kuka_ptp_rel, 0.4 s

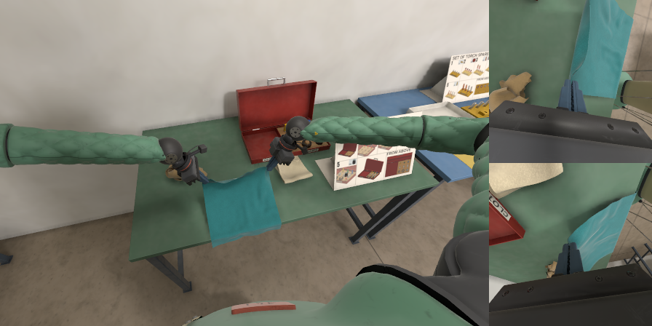R joints 65 63 -89 114 -92 56 -44, 642 -259 138, -1 43 -90, -100 -1 0, 2. L joints 87 37 -117 114 81 -40 -13, 641 13 139, 0 -43 -90, -100 0 0, 2. Torso joints 889. Base. Head -14 49. Camera 140 -22 795, 63 -16 -76, -25 -97 0

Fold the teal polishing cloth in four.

R: PTP_REL {A1 -0.09, A2 -4.00, A3 0.93, A4 -7.12, A5 2.23, A6 0.76, A7 -3.78}
R: GRIP(0.8)
L: PTP_REL {A1 -1.16, A2 -1.93, A3 0.89, A4 -7.23, A5 6.42, A6 0.21, A7 -8.07}
L: GRIP(0.4)
